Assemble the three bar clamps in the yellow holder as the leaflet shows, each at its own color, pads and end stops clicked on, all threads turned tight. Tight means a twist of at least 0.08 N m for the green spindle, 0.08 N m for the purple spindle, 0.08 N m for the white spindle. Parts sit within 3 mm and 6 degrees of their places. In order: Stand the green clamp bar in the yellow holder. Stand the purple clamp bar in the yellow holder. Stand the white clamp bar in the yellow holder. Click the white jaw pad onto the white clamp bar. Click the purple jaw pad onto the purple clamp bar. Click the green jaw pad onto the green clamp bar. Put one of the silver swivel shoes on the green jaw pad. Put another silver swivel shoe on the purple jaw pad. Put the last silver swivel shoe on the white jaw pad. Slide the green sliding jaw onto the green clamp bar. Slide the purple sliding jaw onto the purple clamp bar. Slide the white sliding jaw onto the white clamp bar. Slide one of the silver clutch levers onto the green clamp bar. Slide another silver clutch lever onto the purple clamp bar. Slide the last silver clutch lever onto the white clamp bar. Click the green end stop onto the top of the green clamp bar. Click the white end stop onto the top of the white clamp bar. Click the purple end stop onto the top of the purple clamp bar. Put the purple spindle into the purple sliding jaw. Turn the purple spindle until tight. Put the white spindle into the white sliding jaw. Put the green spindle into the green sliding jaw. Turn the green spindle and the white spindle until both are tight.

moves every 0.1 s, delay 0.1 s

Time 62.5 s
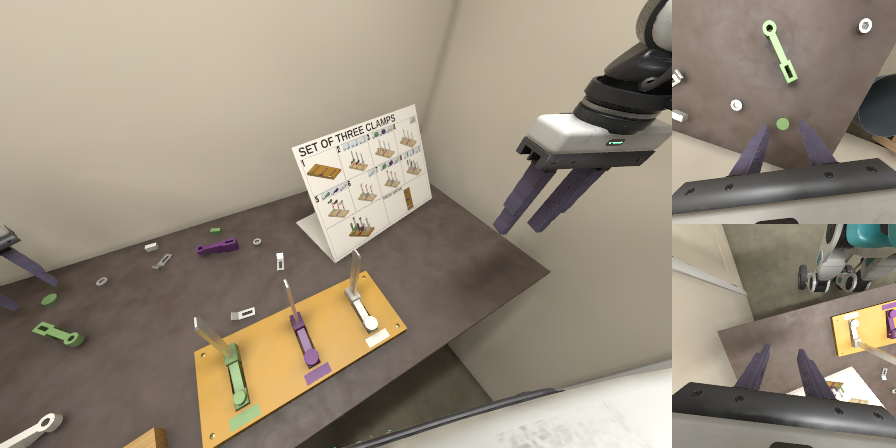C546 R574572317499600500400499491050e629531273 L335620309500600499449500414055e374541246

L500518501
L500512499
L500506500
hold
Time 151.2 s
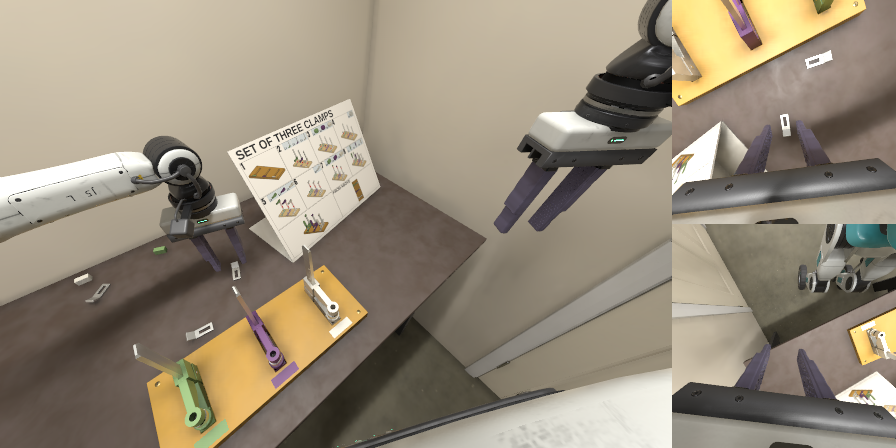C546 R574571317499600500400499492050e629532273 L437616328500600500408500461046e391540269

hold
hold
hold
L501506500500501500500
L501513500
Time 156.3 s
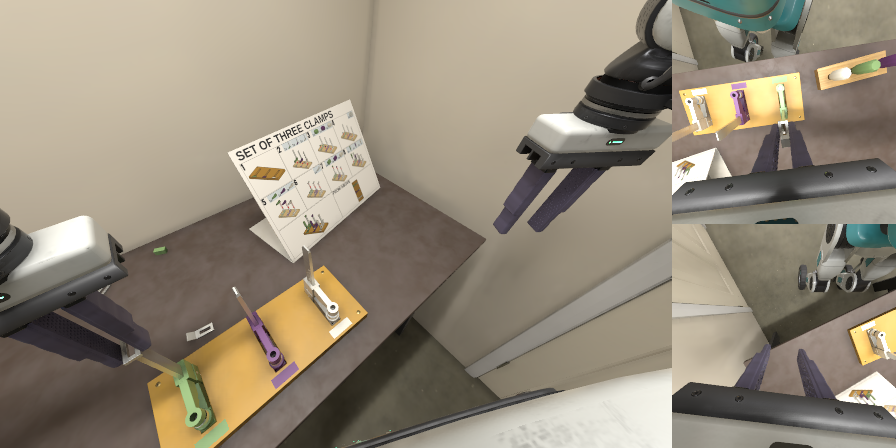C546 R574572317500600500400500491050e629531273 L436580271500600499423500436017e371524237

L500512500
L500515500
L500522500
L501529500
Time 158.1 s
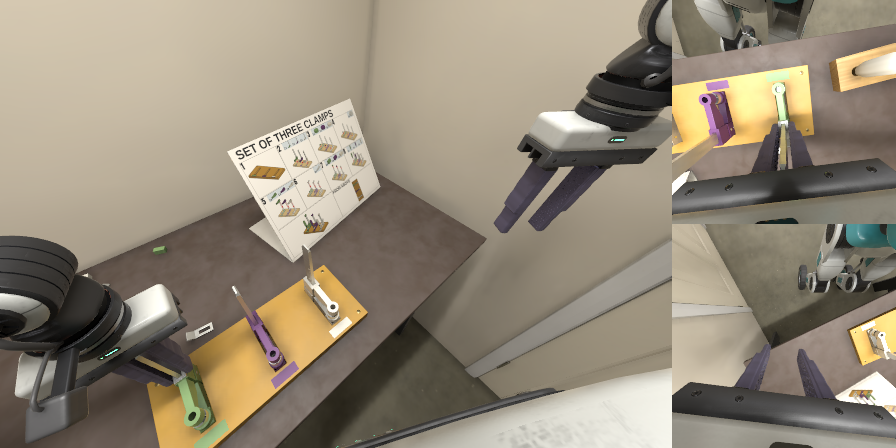C546 R574571317500600500400500491050e629531273 L436609272500600499423500436025e370536237

hold
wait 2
L500490500
L500478500500500500530
L500465501500499500500
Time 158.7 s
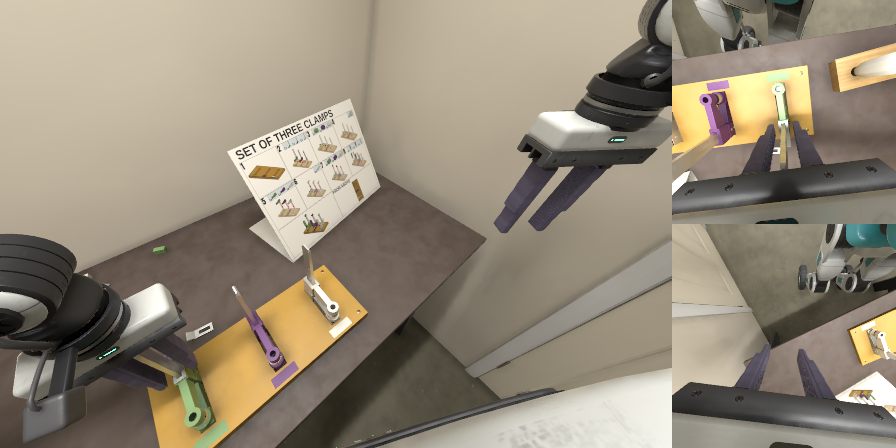C546 R574571317500600500400500491050e629531273 L436609271500600499424500436033e370536237

L499455502500497500500
L498449505500493500500
L496449507499489500500e503475500
L492458509499484500500
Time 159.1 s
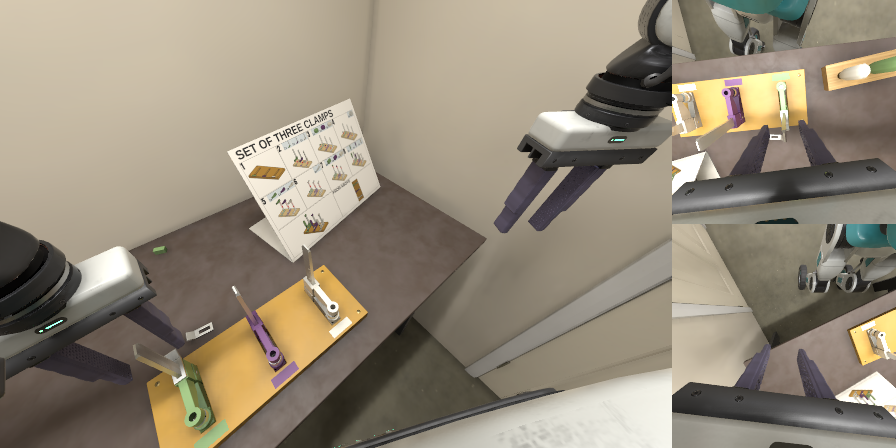C546 R574571317500600500400500491050e629531273 L436589273501600500427500431063e370528237

L488471510500479500500
L483490512500474500500
L479506514499471500500
L478521515499468501500
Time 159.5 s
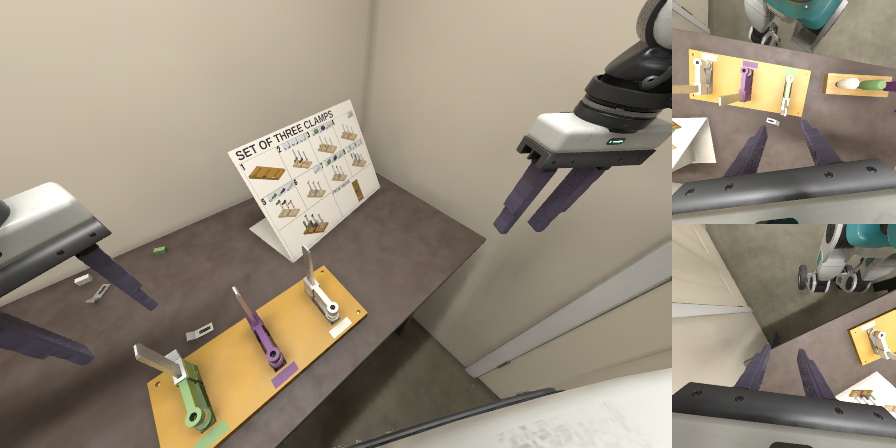C546 R574572317499600500400499491050e629531273 L431576277501600500452500412063e370523234

L479531516500467501500
L483536518501467501500
L490538520501467501500
L500541523501468500500e504507514
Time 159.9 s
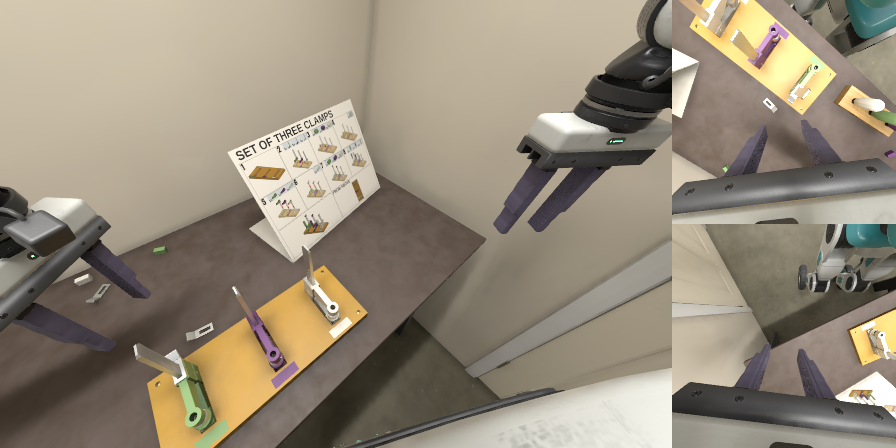C546 R574571317499600500400499491050e629531273 L422588284501600499500499400063e368529232

L510543524501470500500e509508525
L516541522501475501500
L518538517501482500500
L513529511501489500500
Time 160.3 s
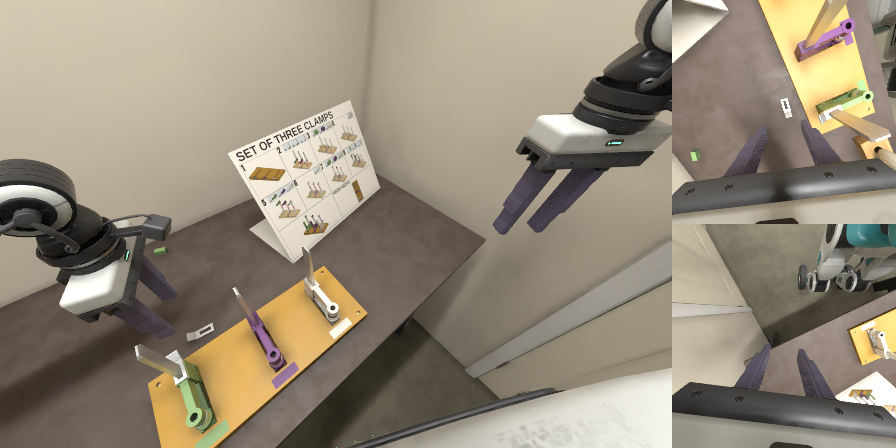C546 R574572317499600500400499491050e629531273 L424607294500600499544499410063e372534242

L508520506501495500500
L504511502
hold
hold
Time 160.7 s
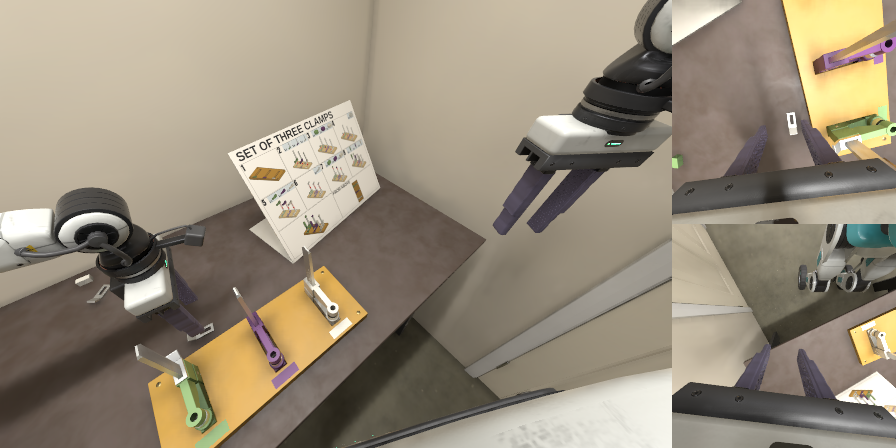C546 R574572317500600500400500491050e629531273 L428617297500600499554500416063e374538247

hold
L500499501500500500500
hold
L500500500
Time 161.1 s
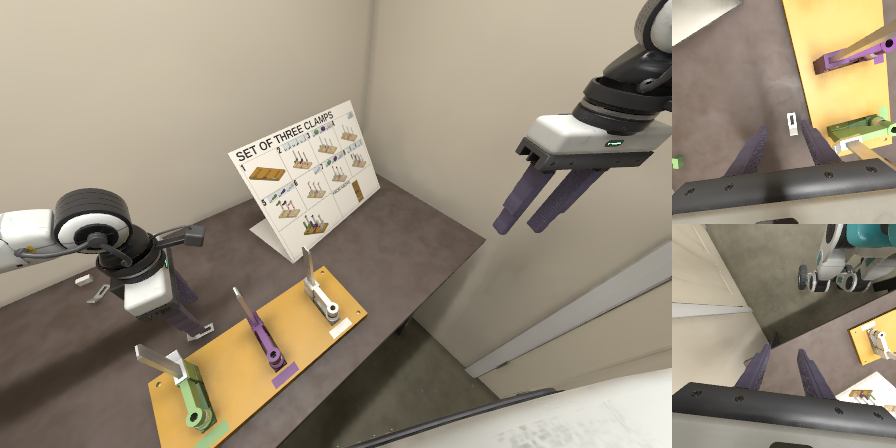C546 R574572317499600500400499491050e629531273 L428617297500600500554500416063e374538247

hold
L501501499500500500489
L502507497
L503513496
L503518497
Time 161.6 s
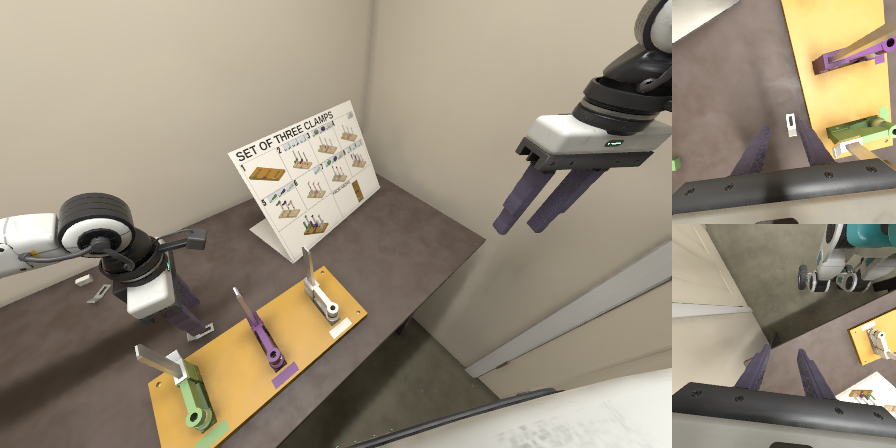C546 R574572317499600500400499491050e629531273 L429619297500600500554500416052e374538247

L502521498
L500519499
L500513500
L500507500
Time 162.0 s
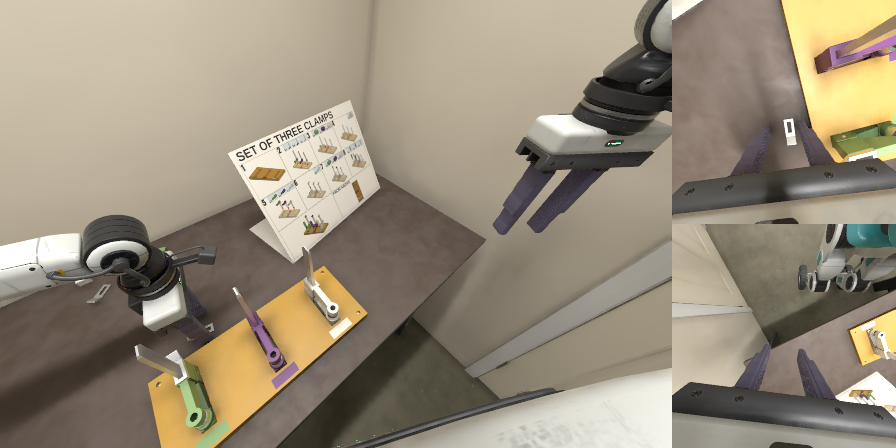C546 R574572317500600500400500491050e629531273 L429627296500600500554500416052e375542248

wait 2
L500500500500500500460
L500500500500500500460
L500500500500500500460
hold
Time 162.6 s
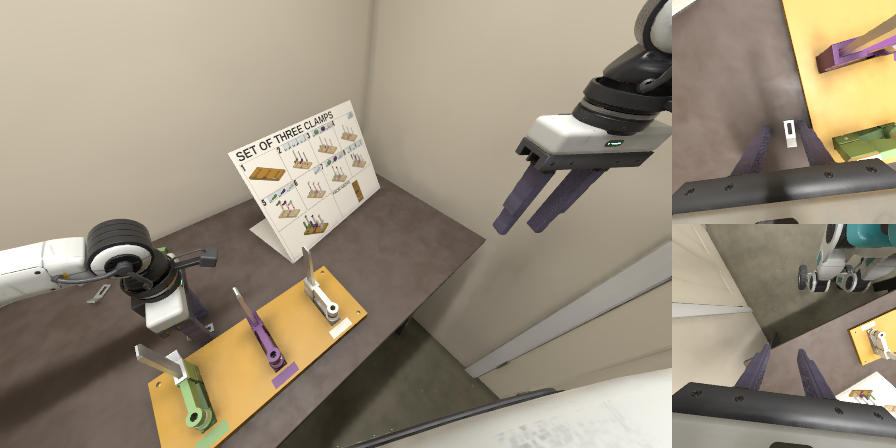C546 R574572317499600500400499491050e629531273 L429628296500600500554500416052e375543248

L500500500500500500460
L500500500500500500471
hold
hold
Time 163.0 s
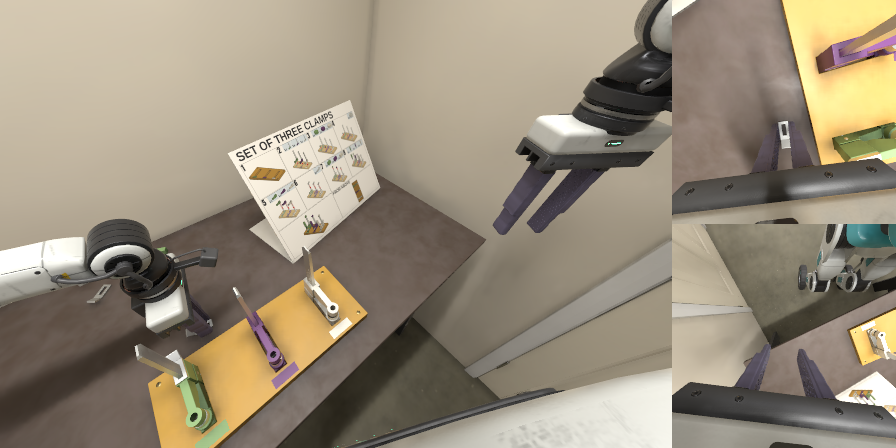C546 R574572317499600500400499491050e629531273 L429628296500600500554500416017e375543248

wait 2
L500490500e499491500
L501478500500502500500e498486499
L505464500500506500500
L509454499500511500500
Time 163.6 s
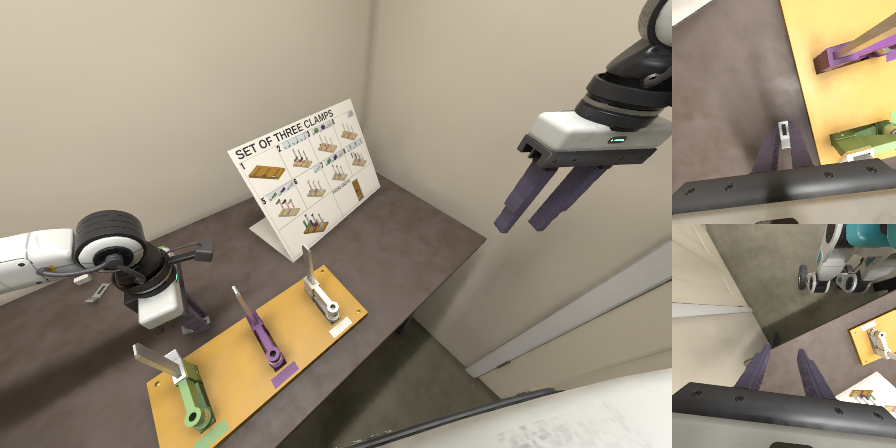C546 R574571317500600500400500492050e629531273 L430622296500600500553500415017e374538247

L515449498499519500500
L520448497499526500500
L523451497500530500500
L525454496500532500500
